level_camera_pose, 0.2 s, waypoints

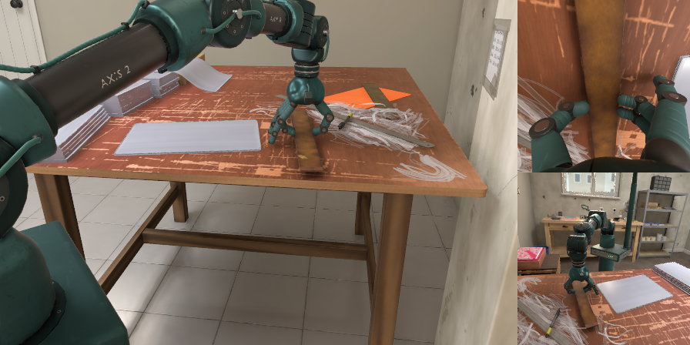R 106 371 1065, -3 100 0, -100 -3 1, 41, tips 0 -31 130, 35 79 145, 12 28 131, -12 28 131, -35 81 144. Camera 391, -1 41 91, 100 2 0
R526593516497600500400497501041t500500500i500500500m500500500r500500500l500500500

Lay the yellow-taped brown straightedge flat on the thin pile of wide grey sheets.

R519589518497600500400497501026t500521488i500498500m500484493r500484493l500497502
